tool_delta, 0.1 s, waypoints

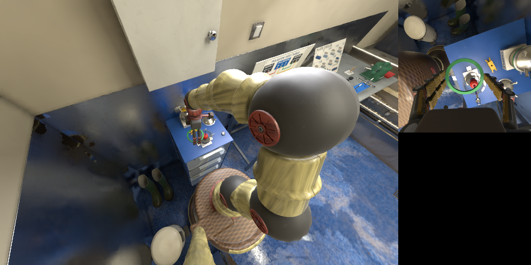R -21 671 402, -1 100 0, -19 0 98, 101. Camera 854, 0 85 53, 100 0 0

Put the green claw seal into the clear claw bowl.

R455522490501500503496
